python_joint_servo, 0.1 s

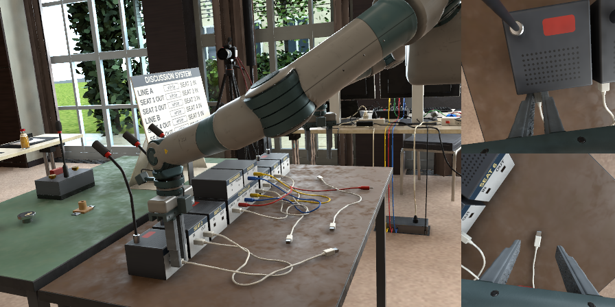R joints 46 65 -74 110 64 -73 106, 472 -402 93, 1 1 -100, -86 -51 -1, 68. L joints 50 50 -70 74 69 -72 22, 607 458 44, -1 0 -100, 0 -100 0, 14. Torso joints 886. Base. Camera 47 1338 516, 41 -89 -21, -91 -40 -8
right.servo_j([0.798, 1.132, -1.289, 1.922, 1.117, -1.277, 1.844])
right.gripper.move(0.068)
left.servo_j([0.876, 0.881, -1.229, 1.292, 1.212, -1.265, 0.389])
left.gripper.move(0.014)
torso.move(0.886)
base.move(0.000, 0.000, 0.000)

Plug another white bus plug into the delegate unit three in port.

right.servo_j([0.799, 1.129, -1.289, 1.918, 1.119, -1.278, 1.841])
left.servo_j([0.887, 0.858, -1.226, 1.250, 1.209, -1.260, 0.370])
left.gripper.move(0.000)
